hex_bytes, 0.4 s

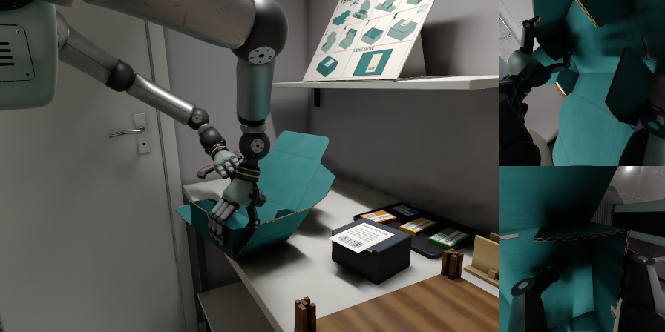R -65 376 739, -29 94 -19, -79 -35 -51, 51, tips 0 -32 143, 23 36 147, 0 36 147, -23 36 147. L -41 313 910, 42 52 -74, 19 74 64, 126, tips 0 94 132, 23 -91 135, 0 -91 135, -23 -91 135. Base. Camera 1186, -1 26 97, 100 6 0

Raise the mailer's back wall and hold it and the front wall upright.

8008008008008008008C780080080080080080080080080080080080095478680A74D7E2ADB0008007F7814800800800800800800800800800800800800
